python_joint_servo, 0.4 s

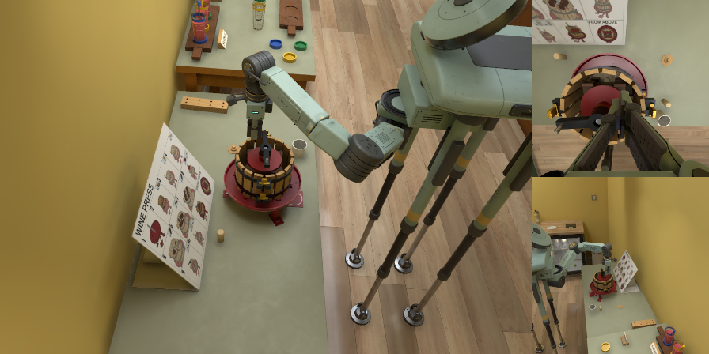R joints -65 111 71 105 64 101 -47, 661 52 258, 0 0 -100, 1 -100 0, 0. Torso joints 616. Base. Camera 648 1054 1180, -2 -67 -74, -100 -4 6
arm.servo_j([-1.128, 1.945, 1.239, 1.834, 1.120, 1.770, -0.825])
arm.gripper.move(0.000)
torso.move(0.616)
base.move(0.000, 0.000, 0.000)

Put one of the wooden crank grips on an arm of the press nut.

arm.servo_j([-1.096, 1.956, 1.261, 1.610, 1.157, 1.841, -0.642])
arm.gripper.move(0.044)
